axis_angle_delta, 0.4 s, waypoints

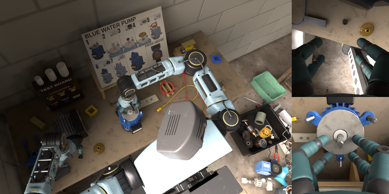R 390 39 980, 0 0 -100, 0 100 0, 40, tips 19 -28 131, 19 28 131, -19 23 130, -19 -23 131. L 298 371 996, -1 0 -100, 29 -96 0, 59, tips 19 36 131, 19 -39 131, -19 -39 131, -19 39 132. Base. Camera -33 219 2009, 38 -25 -89, -48 -87 4

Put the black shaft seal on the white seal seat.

right position: -0.6 -4.3 3.6; rotation: -0.44 -0.83 -0.34 0.2; gripper: 3.5; thumb: 0.0 0.2 0.0; index: 0.0 -0.3 0.0; middle: 0.0 0.2 0.0; ring: 0.0 -0.2 0.0
left position: 0.8 -1.6 -10.2; rotation: 0.00 -0.02 1.00 15.8; gripper: 4.0; thumb: 0.0 -1.0 0.0; index: 0.0 1.0 0.0; middle: 0.0 1.0 0.0; ring: 0.0 -1.0 0.0
base: 0.0 0.0 0.0
